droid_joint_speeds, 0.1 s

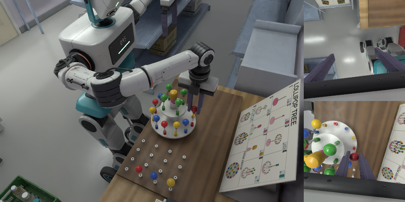R joints 113 25 -104 82 -69 89 -32, 508 -123 168, 0 0 -100, 100 -6 0, 26. L joints 138 76 -93 132 129 -113 64, 250 299 259, 0 0 -100, 0 -100 0, 128. Torso joints 356. Base. Camera 612 -690 823, -31 61 -73, 92 40 -6

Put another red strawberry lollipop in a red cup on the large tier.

[-0.04, 0.00, -0.01, 0.02, -0.03, -0.04, 0.02, 0.84, 0.00, 0.00, 0.00, 0.00, 0.00, 0.00, 0.00, 0.00, 0.000, 0.000, 0.000, 0.00]
